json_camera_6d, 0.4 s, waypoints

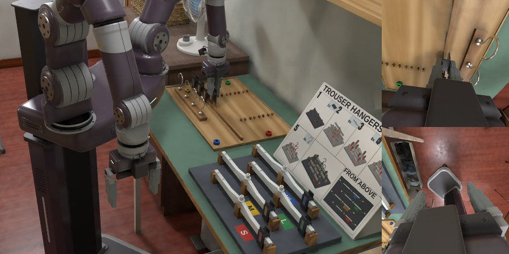R -134 154 1092, -6 84 53, -85 23 -46, 94. L 88 -140 1821, -5 84 54, -91 18 -37, 18. Base. Camera 931, 6 -84 -53
{"right": {"position": [-0.134, 0.154, 1.092], "rotation": [0.515, 0.485, -0.707, -0.855, 0.233, -0.463], "gripper": 0.094}, "left": {"position": [0.088, -0.140, 1.821], "rotation": [0.403, 0.510, -0.760, -0.914, 0.177, -0.366], "gripper": 0.018}, "base": [0.000, 0.000, 0.000]}

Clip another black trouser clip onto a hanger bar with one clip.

{"right": {"position": [-0.135, 0.154, 1.092], "rotation": [0.515, 0.485, -0.706, -0.855, 0.235, -0.462], "gripper": 0.094}, "left": {"position": [0.091, -0.141, 1.728], "rotation": [0.404, 0.504, -0.763, -0.913, 0.174, -0.369], "gripper": 0.001}, "base": [0.000, 0.000, 0.000]}
